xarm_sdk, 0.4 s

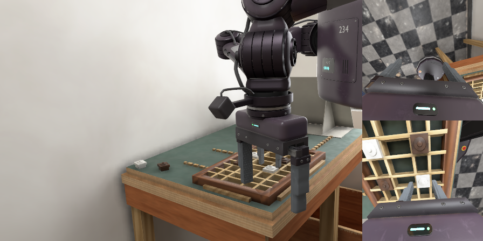R 282 -117 83, 0 1 -100, -65 76 0, 49. L 477 374 237, 0 0 -100, 31 -95 0, 110. Base. Camera 655 824 462, -10 -97 -22, -99 12 -8
right.set_servo_cartesian([282.1, -117.2, 83.1, 179.9, 0.3, -139.5])
right.set_gripper_position(377)
left.set_servo_cartesian([477.0, 373.5, 236.8, 180.0, 0.2, 18.2])
left.set_gripper_position(850)
base.move(0.0, 0.0, 0.0)

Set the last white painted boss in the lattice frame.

right.set_servo_cartesian([348.9, -155.3, 108.5, 179.8, 5.3, -142.0])
left.set_servo_cartesian([476.6, 373.2, 236.3, 180.0, 0.2, 18.2])
base.move(-0.1, 0.1, 0.0)
